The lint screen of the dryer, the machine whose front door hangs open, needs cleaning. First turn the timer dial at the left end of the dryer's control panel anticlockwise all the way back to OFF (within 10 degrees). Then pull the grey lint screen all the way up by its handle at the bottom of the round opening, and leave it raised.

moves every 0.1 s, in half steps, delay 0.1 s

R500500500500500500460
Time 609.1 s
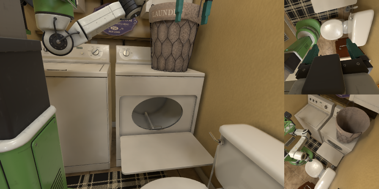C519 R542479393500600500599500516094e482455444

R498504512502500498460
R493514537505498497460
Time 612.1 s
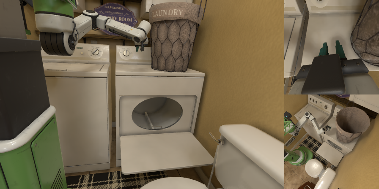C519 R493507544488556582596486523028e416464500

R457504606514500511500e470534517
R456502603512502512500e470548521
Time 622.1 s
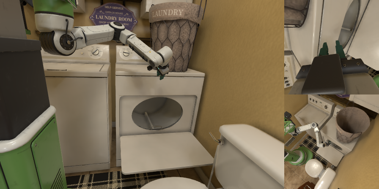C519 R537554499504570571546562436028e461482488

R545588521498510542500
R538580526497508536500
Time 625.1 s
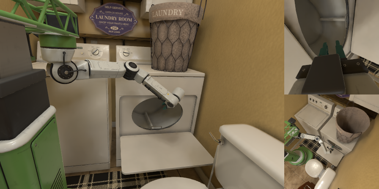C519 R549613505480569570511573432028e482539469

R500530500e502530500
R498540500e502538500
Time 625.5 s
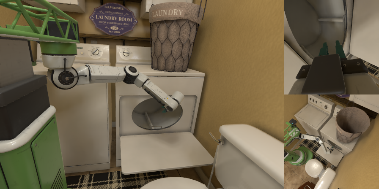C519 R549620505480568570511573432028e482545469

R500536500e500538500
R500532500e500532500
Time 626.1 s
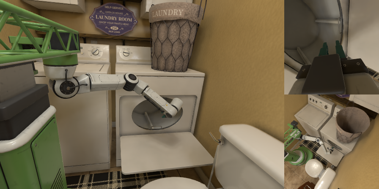C519 R549631505480569570511573432028e482557469

R500540500e500542500
R500536500e500538500
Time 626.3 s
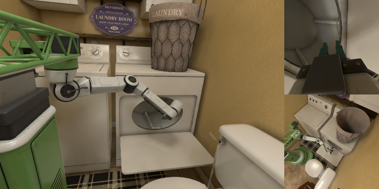C519 R549635505480569570511573432028e482561469

R500532500e500532500
R500534500e502536500
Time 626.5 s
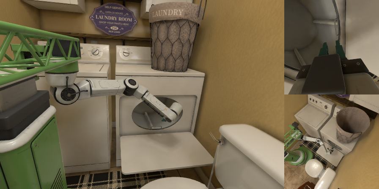C519 R549639505480569570511573432028e482565469

R500538500e500540502
R500532500e497538504
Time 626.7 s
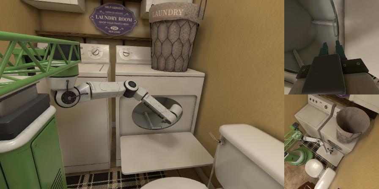C519 R549643505480568570511573432028e482569469

R500524500e500528502
R500514500e502518500
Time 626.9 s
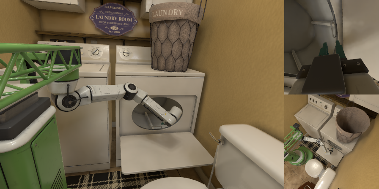C519 R549646505480569570511573432028e482573470

Re500506500
hold
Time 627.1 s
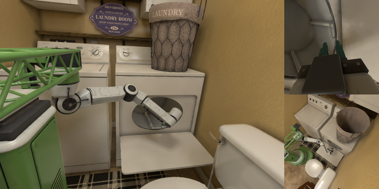C519 R549649505480568570511573432028e482575470

hold
hold
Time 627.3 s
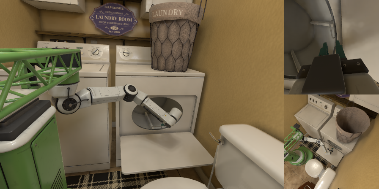C519 R549649505480569570511573432028e482575470

R495516517
R489532535
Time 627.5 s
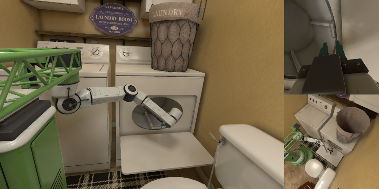C519 R549649505481569570511573432028e482575470

R482550553500500502500
R480560563
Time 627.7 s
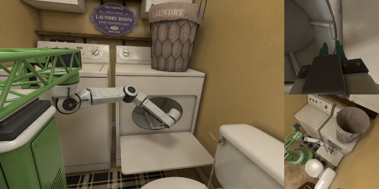C519 R548652509480569570511573432028e481577471

R479566569e486562508
R481566568e481570502
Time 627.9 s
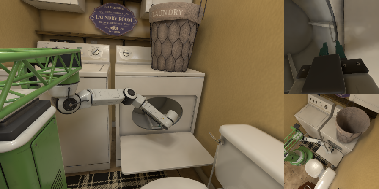C519 R545660517480568570511573432028e480582471

R482560560
R484548550
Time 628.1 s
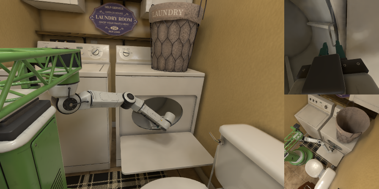C519 R543667524479569570511572432028e478589471

R489536537
R493526527
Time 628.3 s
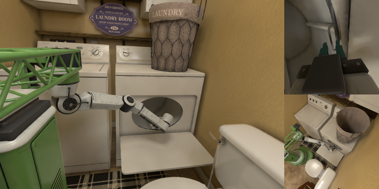C519 R542671529479569570511573432028e478594470

R496518520
R498512512
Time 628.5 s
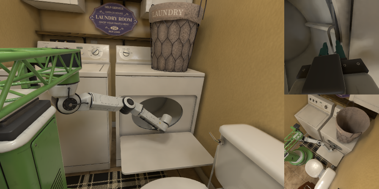C519 R541674532480569570511573432028e478597469

R499506506
hold
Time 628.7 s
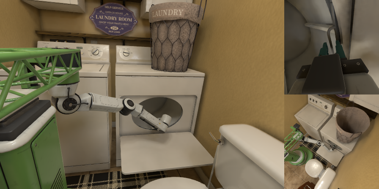C519 R541675532480569570511573432028e478599468

hold
hold
R500500500500500500472
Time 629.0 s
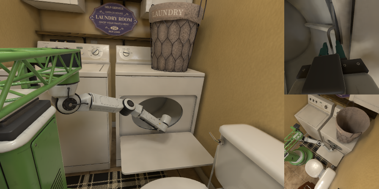C519 R541675533480568570511573432028e478599467

hold
hold
hold
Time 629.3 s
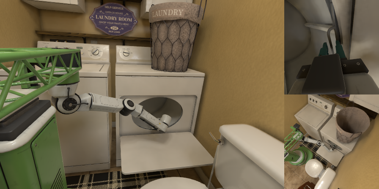C519 R541675533480568570511573432027e478600467

hold
hold
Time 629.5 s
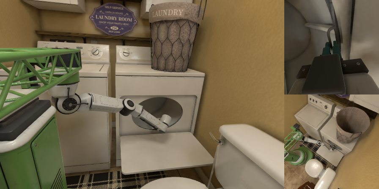C519 R541675533480568570511573432009e478600467

hold
hold
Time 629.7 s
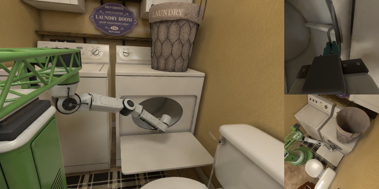C519 R541675533480568570510573432007e478599467

R500492500
R500476500
R500452500
